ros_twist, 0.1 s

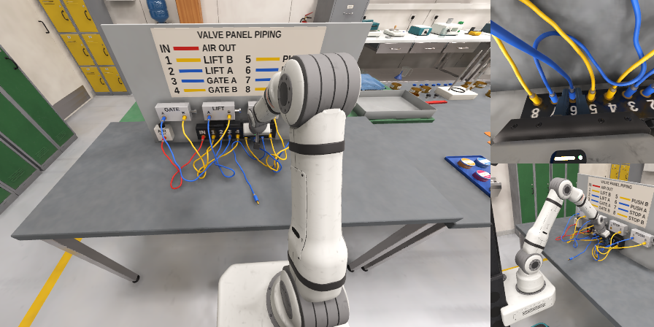R 680 60 74, 53 0 -85, 1 100 0, 13. Base. Head -3 46. Camera 4 145 597, 70 -4 -72, -6 -100 0

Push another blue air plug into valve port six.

twist: {linear: {x: 0.038, y: 0.000, z: 0.000}, angular: {x: 0.00, y: 0.00, z: 0.00}}
gripper: {position: 0.000}
cmd_vel: {linear: {x: 0.000, y: 0.000}, angular: {z: 0.00}}
head: {pan: 0.00, tilt: 0.00}
